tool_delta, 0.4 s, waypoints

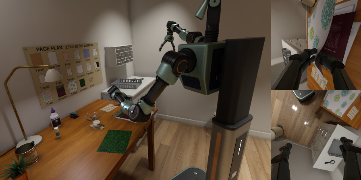R 311 122 1485, -16 99 2, -99 -16 -5, 126, tips 0 -75 146, 12 74 147, -12 74 147. L -98 501 1109, 33 70 63, -32 71 -62, 0, tips 0 7 146, 12 -5 148, -12 -5 148. Base. Camera 640, -2 33 94, 100 6 0

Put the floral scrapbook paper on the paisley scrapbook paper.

R499500500500500500500 L500583526517500500500t500496499i500504498m500504499 B500500500
